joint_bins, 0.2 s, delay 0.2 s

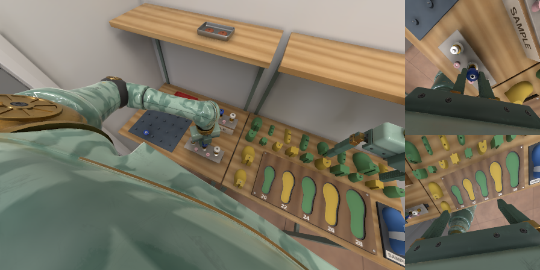R joints 98 55 -93 117 127 -108 96, 405 -242 293, 0 0 -100, 0 -100 0, 110. L joints 52 45 -81 118 87 -103 150, 336 179 86, 0 0 -100, 72 -69 0, 26. Torso joints 434. Base. Head 32 59. Camera 93 36 631, 43 27 -86, 54 -84 0

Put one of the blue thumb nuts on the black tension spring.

128 128 128 128 128 128 128 255 128 128 128 128 128 128 108 37 128 128 128 128 128 128
